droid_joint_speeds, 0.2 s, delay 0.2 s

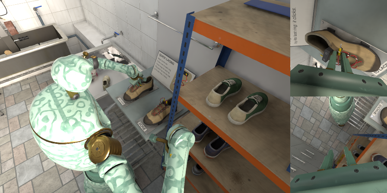R joints 122 96 -89 132 -125 150 -153, 236 -422 288, -12 12 -99, 71 71 0, 34. L joints 74 42 -78 103 84 -104 -167, 524 197 112, 36 16 -92, -91 -16 -38, 15. Torso joints 338. Base. Camera 29 -574 974, 39 54 -74, 80 -60 -2

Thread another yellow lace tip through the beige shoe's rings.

[0.00, 0.00, 0.00, 0.00, 0.00, 0.00, 0.00, 0.69, 0.03, 0.01, 0.01, 0.05, 0.06, -0.06, 0.05, 0.84, 0.000, 0.000, 0.000, 0.00]
